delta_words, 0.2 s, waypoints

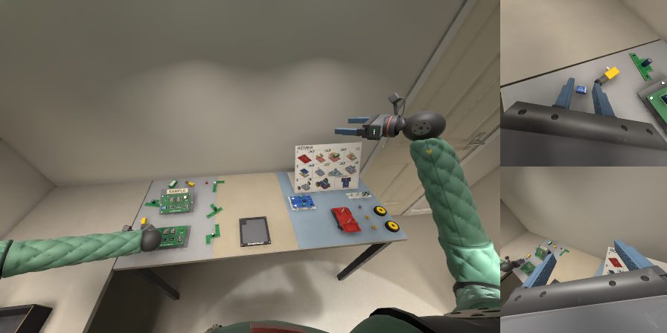R 362 308 574, -66 34 67, 72 1 70, 110. L -554 801 387, -70 59 40, 49 0 87, 34. Base. Camera 840, 0 67 74, 100 0 0

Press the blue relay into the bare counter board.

R left 1 L left 6 down 14 away 2 tipaway 0 B500499500
